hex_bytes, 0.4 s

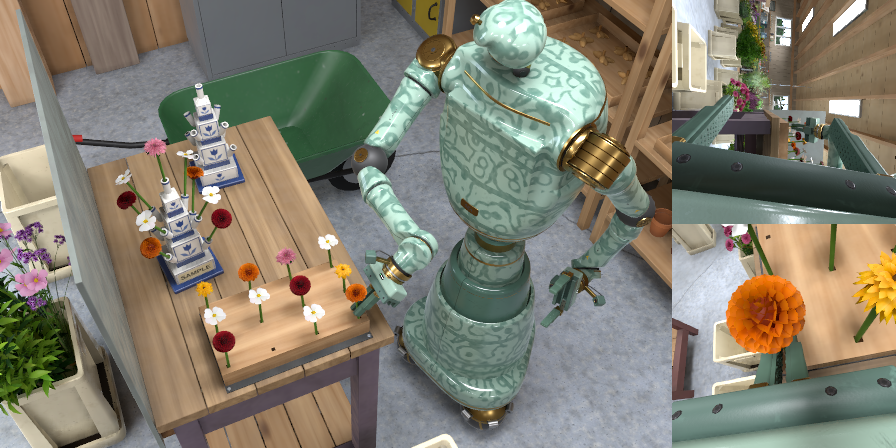R 15 1381 946, -67 67 -31, -39 4 92, 6. L 527 1547 1057, -67 -17 -73, 4 -98 20, 110. Base. Camera 2330, -2 75 66, 100 3 0

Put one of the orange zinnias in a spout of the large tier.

95B7FC6D981D7F57F6F0A800800800800800800000800800800
